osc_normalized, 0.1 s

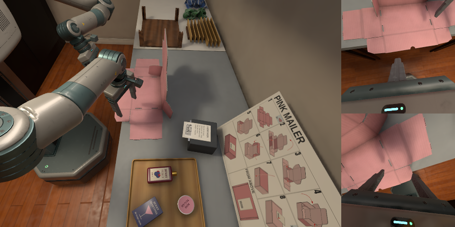R 553 -141 66, 1 12 -99, -52 -85 -11, 100. L 434 76 40, 44 -12 -89, -4 -99 11, 0. Base. Camera 685 -613 660, 9 58 -81, 100 -6 6

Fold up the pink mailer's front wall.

[0.069, 0.060, -0.001, -0.028, -0.013, 0.104, -0.56, 0.003, -0.003, -0.009, 0.004, -0.029, 0.000, 1.00, 0.000, 0.000, 0.000]
